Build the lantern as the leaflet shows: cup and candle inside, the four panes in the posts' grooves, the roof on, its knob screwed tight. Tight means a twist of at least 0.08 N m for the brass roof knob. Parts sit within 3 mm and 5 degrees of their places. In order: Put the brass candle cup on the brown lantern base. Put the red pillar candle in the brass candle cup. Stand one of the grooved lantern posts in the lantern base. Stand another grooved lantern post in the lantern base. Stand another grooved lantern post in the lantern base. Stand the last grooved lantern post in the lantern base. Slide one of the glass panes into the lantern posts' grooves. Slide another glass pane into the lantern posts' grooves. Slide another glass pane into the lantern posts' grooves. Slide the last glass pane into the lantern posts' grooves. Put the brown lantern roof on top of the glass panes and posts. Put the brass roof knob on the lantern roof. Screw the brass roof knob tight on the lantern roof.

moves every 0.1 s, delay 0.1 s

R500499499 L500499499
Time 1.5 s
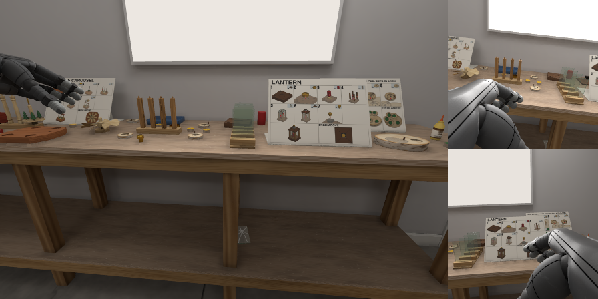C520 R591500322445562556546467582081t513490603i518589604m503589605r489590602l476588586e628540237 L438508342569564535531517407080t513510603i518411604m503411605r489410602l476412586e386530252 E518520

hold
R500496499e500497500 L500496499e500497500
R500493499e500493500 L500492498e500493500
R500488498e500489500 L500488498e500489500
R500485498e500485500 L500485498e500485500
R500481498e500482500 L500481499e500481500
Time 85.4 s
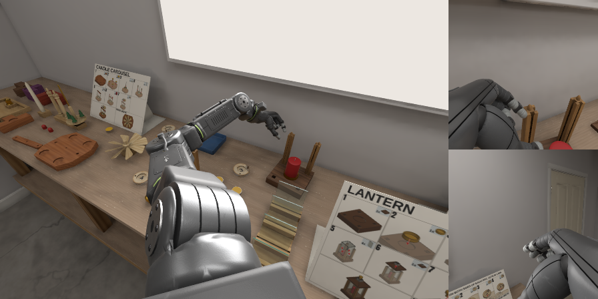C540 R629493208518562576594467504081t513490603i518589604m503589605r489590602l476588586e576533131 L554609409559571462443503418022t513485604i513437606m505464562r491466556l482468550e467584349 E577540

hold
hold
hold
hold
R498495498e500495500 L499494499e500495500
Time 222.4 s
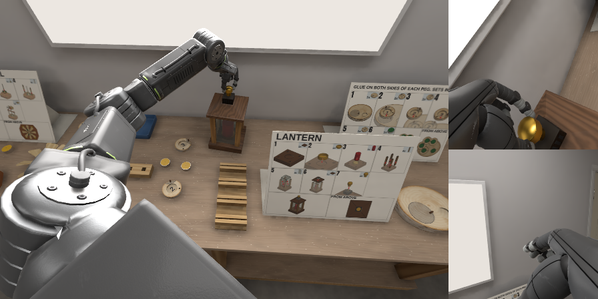C551 R617490291468562572572467561081t513490603i518589604m503589605r489590602l476588586e623530198 L506609412497600500445499416010t503477605i525448606m505462558r492465552l482467547e443577339 E539551

Lt497499500i503500500
Lt496502500i504497500
Lt498503500i502496500
Lt504505500i497494500
Lt511507500i490493500
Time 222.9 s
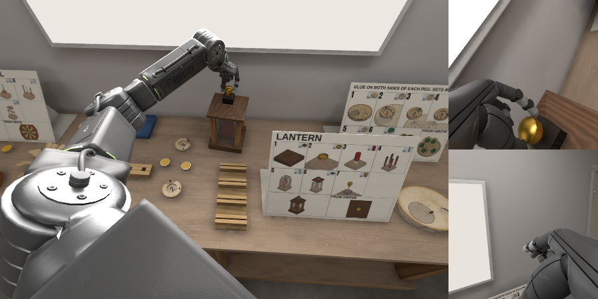C551 R617490291468562571572467561081t513490603i518589604m503589605r489590602l476588586e623530198 L506609412497600500445499416012t499478605i529446606m505462558r492465552l482467547e444577339 E539551

Lt515506500i485495500
Lt513502500i488498500
Lt507496499i493504499
Lt503490498i499511498
Lt501487498i501514498
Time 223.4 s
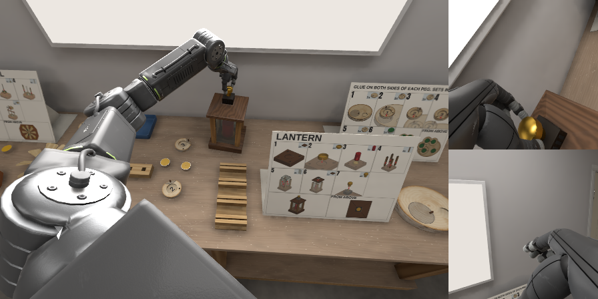C551 R617490291468562571572467561081t513490603i518589604m503589605r489590602l476588586e623530198 L506609412497600500445499417016t515482604i513443605m505462558r492465552l482467547e443577339 E539551

Lt498488498i502512498
Lt497488498i502511497
Lt496488498i503511497
Lt496487498i504511497
Lt496486498i505512497
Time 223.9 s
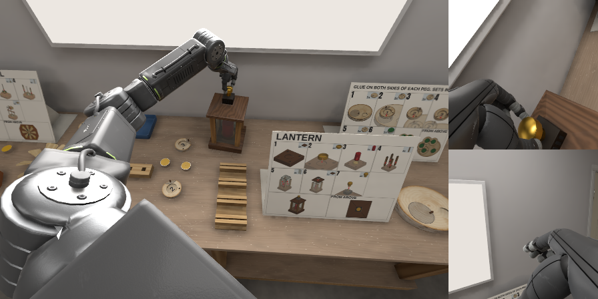C551 R617490291468562571572467561081t513490603i518589604m503589605r489590602l476588586e623530198 L506609412497600500445499416015t511481605i516444606m505462558r492465552l482467547e443577339 E539551

Lt496485498i504513497
Lt498485498i503513497
Lt499485498i501513497
Lt501485498
Lt497498500i503501500
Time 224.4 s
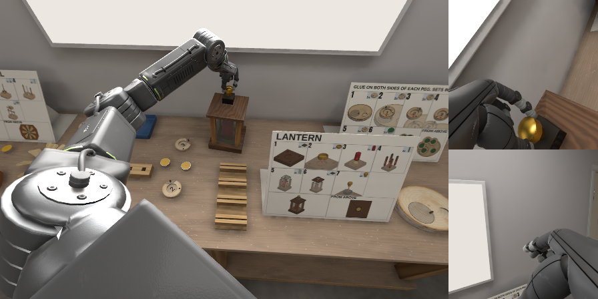C551 R617490291468562572572467561081t513490603i518589604m503589605r489590602l476588586e623530198 L506609412497600500445499416008t502476605i525448606m505462558r492465552l482467547e443577339 E539551

Lt497501500i504498500
Lt497502500i503497500
Lt501504500i499495500
Lt508506500i492493500
Lt514507500i486494500
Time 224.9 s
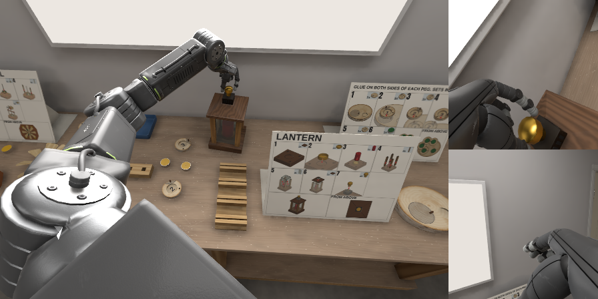C551 R617490291468562571572467561081t513490603i518589604m503589605r489590602l476588586e623530198 L506609412497600500445499417015t501480605i526443606m505462558r492465552l482467547e443577338 E539551

Lt515505500i486496500
Lt510499499i491502499
Lt504492498i497508498
Lt501487498i501513498
Lt498488498i502512498
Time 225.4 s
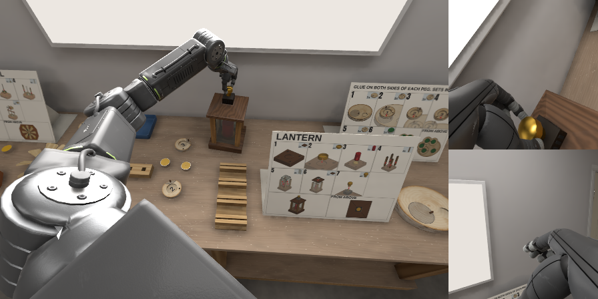C551 R617490291468562571572467561081t513490603i518589604m503589605r489590602l476588586e623530198 L506609412497600500445499417016t515481604i513443605m505462558r492465552l482467547e443577339 E539551

hold
Lt497488498i503511497
Lt496488498i503511497
Lt496487498i505512497
Lt496486498
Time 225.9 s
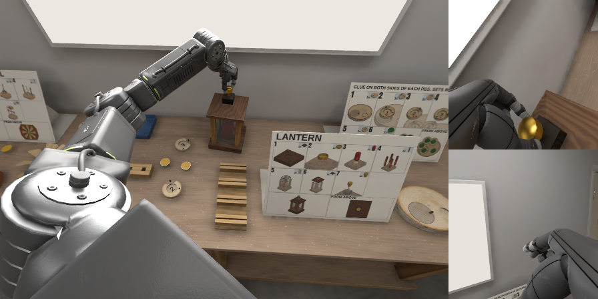C551 R617490291468562571572467561081t513490603i518589604m503589605r489590602l476588586e623530198 L506609412497600500445499416015t510481605i517444606m505462558r492465552l482467547e443577339 E539551

L499500499t497485498i504513497
Lt498485498
Lt500485498i500513497
Lt497496500i503503500
Lt497499500i504500500
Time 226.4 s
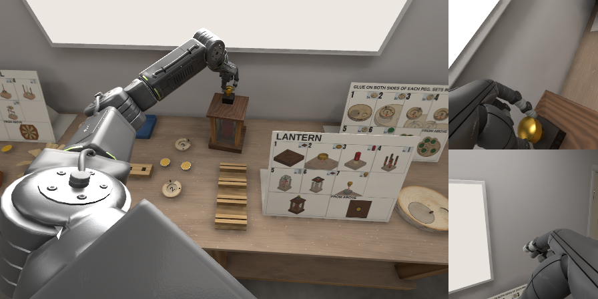C551 R617490291468562572572467561081t513490603i518589604m503589605r489590602l476588586e623530198 L506609412497600500445499416009t501477605i526448606m505462558r492465552l482467547e443577339 E539551

Lt496501500i504498500
Lt499502500i501496500
Lt505506500i495494500
Lt512507500i488493500
Lt515506500i485495500
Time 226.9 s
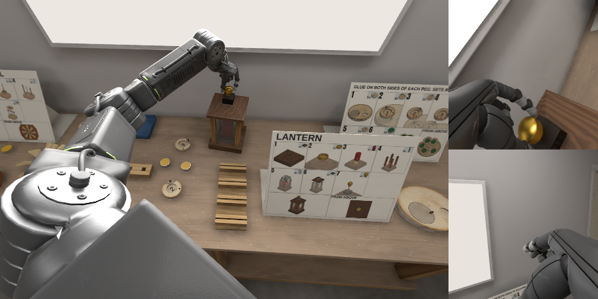C551 R617490291468562571572467561081t513490603i518589604m503589605r489590602l476588586e623530198 L506609412497600500445499417017t504482605i523442606m505462558r492465552l482467547e443577338 E539551

Lt512501499i489499499
Lt507495499i495506499
Lt503489498i500512498
Lt500487498i501513498
Lt498488498i502512497
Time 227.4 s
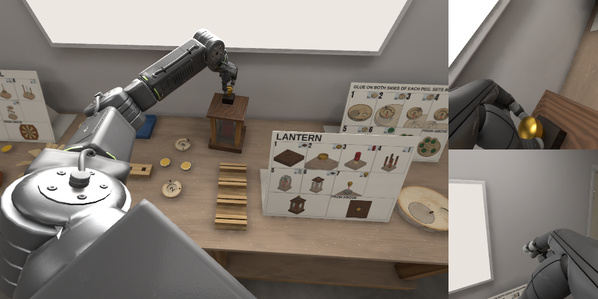C551 R617490291468562571572467561081t513490603i518589604m503589605r489590602l476588586e623530198 L506609412497600500445499417015t515481604i513444606m505462558r492465552l482467547e443577339 E539551

Lt497488498
Lt496488498i503511497
Lt496487498i504512497
Lt496486498i505512497
Lt496485498i504513497
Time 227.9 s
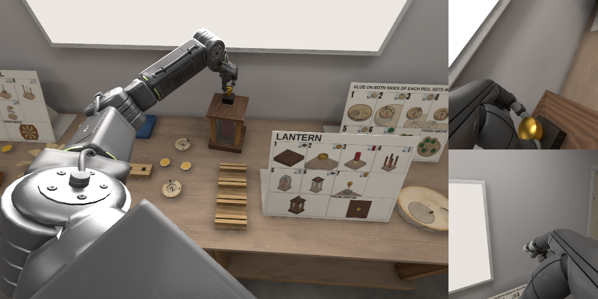C551 R617490291468562571572467561081t513490603i518589604m503589605r489590602l476588586e623530198 L506609412497600500445499416014t509480605i518444606m505462558r492465552l482467547e443577339 E539551

Li503513497
Lt499485498i501513497
Lt501485498i499513496
Lt496498500i503501500
Lt496501500i504498500
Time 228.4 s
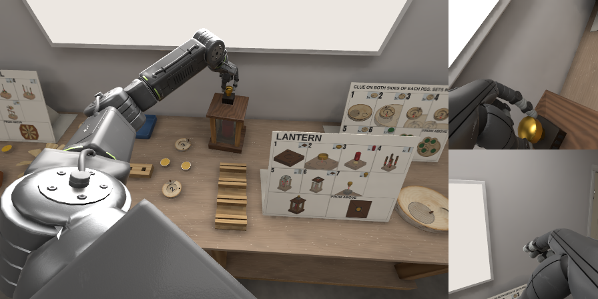C551 R617490291468562571572467561081t513490603i518589604m503589605r489590602l476588586e623530198 L506609412497600500445499416008t501476605i526449606m505462558r492465552l482467547e443577339 E539551

Lt497503500i503497500
Lt503505500i498494500
Lt510507500i491493500
Lt515506500i486494500
Lt514503499i487498499
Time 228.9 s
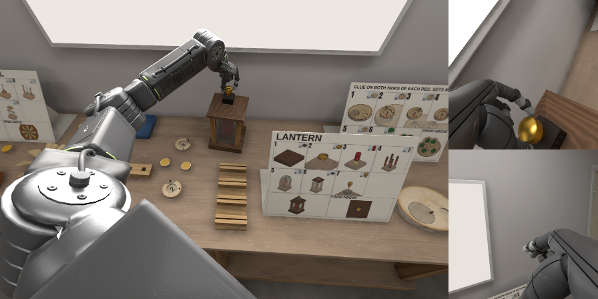C551 R617490291468562571572467561081t513490603i518589604m503589605r489590602l476588586e623530198 L506609412497600500445499417017t505482605i523442606m505462558r492465552l482467547e443577338 E539551

Lt508498499i492503499
Lt504491499i498509499
Lt501487498i501513498
Lt498488498i502512498
hold
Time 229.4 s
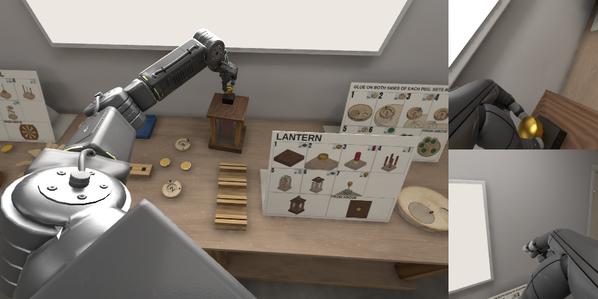C551 R617490291468562571572467561081t513490603i518589604m503589605r489590602l476588586e623530198 L506609412497600500445499417015t515481605i513444606m505462558r492465552l482467547e443577339 E539551

Lt497488498i503511497
Lt496488498i504512497
Lt496487498i505512497
Lt496486498i504512497
Lt497485498i502513497
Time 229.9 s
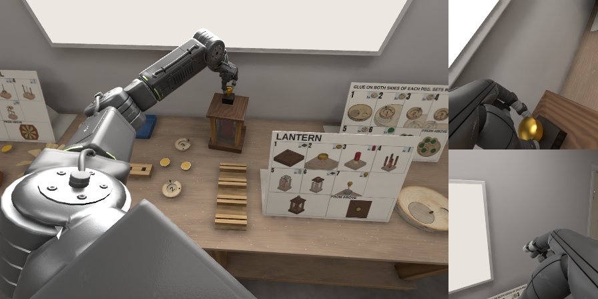C551 R617490291468562571572467561081t513490603i518589604m503589605r489590602l476588586e623530198 L506609412497600500445499416014t508480605i520445606m505462558r492465552l482467547e443577339 E539551

Lt499485498i501513497
Lt501485498i500513497
Lt497497500i503502500
Lt496500500i504499500
Lt496501500i503497500
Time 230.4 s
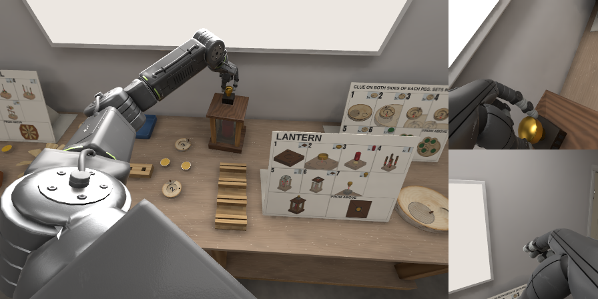C551 R617490291468562572572467561081t513490603i518589604m503589605r489590602l476588586e623530198 L506609412497600500445499416009t500477605i527448606m505462558r492465552l482467547e443577339 E539551

Lt500503500i500496500
Lt507506500i494493500
Lt514507500i488493500
Lt516505499i486495499
Lt511500499i490501499
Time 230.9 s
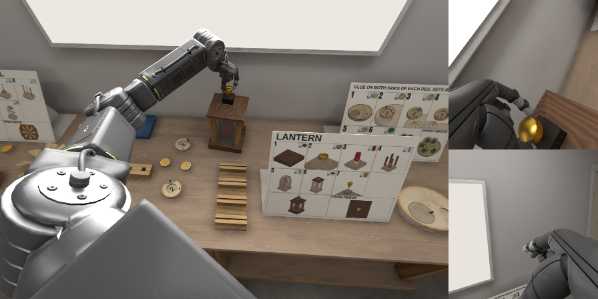C551 R617490291468562571572467561081t513490603i518589604m503589605r489590602l476588586e623530198 L506609412497600500445499417020t511484605i518440606m505462558r492465552l482467547e443577339 E539551

Lt505494499i495507499
Lt501488498i500512498
Lt500487498i501513498
Lt497489498i502512497
Lt497489498i503511497
Lt496488498i504512497
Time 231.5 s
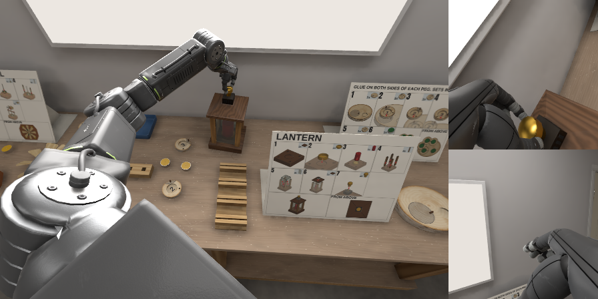C551 R617490291468562571572467561081t513490603i518589604m503589605r489590602l476588586e623530198 L506609412497600500445499417015t514481604i513444606m505462558r492465552l482467547e443577339 E539551

Lt496487498i504512497
Lt496486498i504512497
Lt497485498i504513497
L499500499t498485498
Lt499485498i500513497
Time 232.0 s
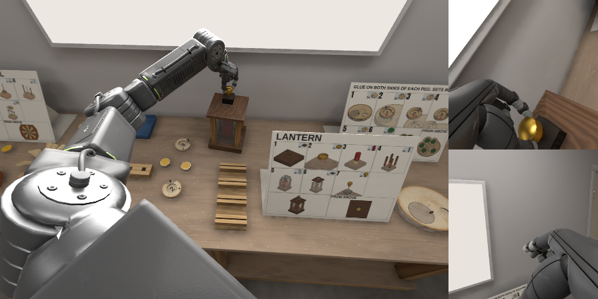C551 R617490291468562571572467561081t513490603i518589604m503589605r489590602l476588586e623530198 L506609412497600500445499416012t505479605i523446606m505462558r492465552l482467547e443577339 E539551

Li498512497
Lt497499500i504500500
Lt496502500i504497500
Lt498503500i502496500
Lt504505500i497494500
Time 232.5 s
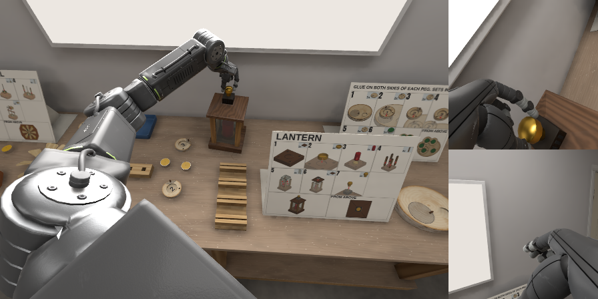C551 R617490291468562571572467561081t513490603i518589604m503589605r489590602l476588586e623530198 L506609412497600500445499416010t499477605i528447606m505462558r492465552l482467547e443577339 E539551

Lt511507500i489493500
Lt515506500i485494500
Lt513502500i488498500
Lt508496499i494505499
Lt503490498i499511498
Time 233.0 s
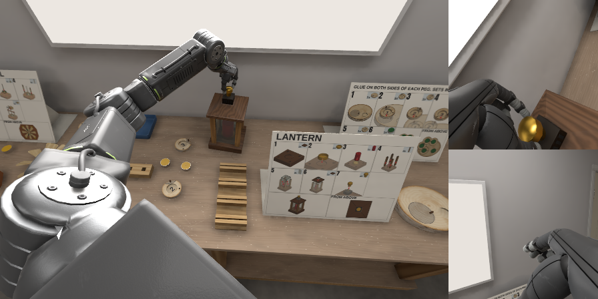C551 R617490291468562571572467561081t513490603i518589604m503589605r489590602l476588586e623530198 L506609412497600500445499417020t514484605i514440606m505462558r492465552l482467547e443577339 E539551

Lt501487498i501514497
Lt498488498
Lt497489498i502511497
Lt496488498i503511497
Lt496488498i505512497
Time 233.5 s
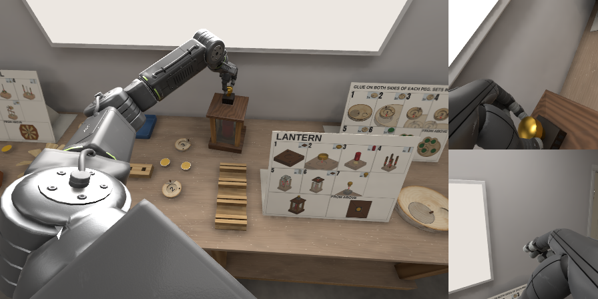C551 R617490291468562571572467561081t513490603i518589604m503589605r489590602l476588586e623530198 L506609412497600500445499417015t513481605i514444605m505462558r492465552l482467547e443577339 E539551

Lt496487498i505512497
Lt496486498i504513497
Lt497485498i502513497
Lt499485498i501513497
Lt501485498i500513497
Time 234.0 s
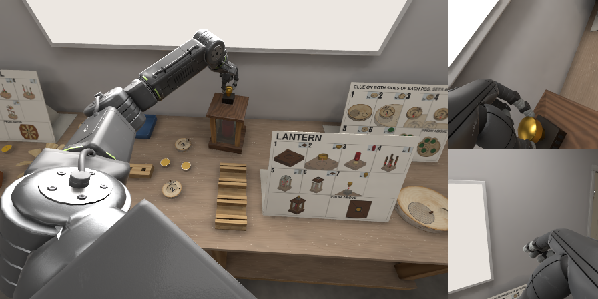C551 R617490291468562572572467561081t513490603i518589604m503589605r489590602l476588586e623530198 L506609412497600500445499416010t503478605i524447606m505462558r492465552l482467547e443577339 E539551

Lt497498500i503502500
Lt496501500i504498500
Lt497502500
L500500499t501504500i499495500
Lt508506500i492493500
